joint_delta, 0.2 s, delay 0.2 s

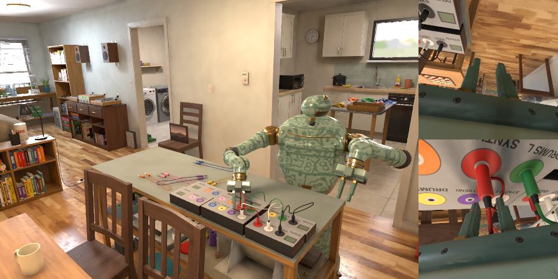R joints 88 38 -63 80 79 -76 46, 745 -225 86, 62 18 -76, -26 97 2, 27. L joints 109 38 -74 82 104 -92 50, 705 205 209, 53 -19 -83, 35 94 1, 27. Torso joints 187. Base. Camera 1844 193 758, -86 -43 -28, -44 90 -3

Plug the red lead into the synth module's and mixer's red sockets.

R501508501515503493509500 B500500500
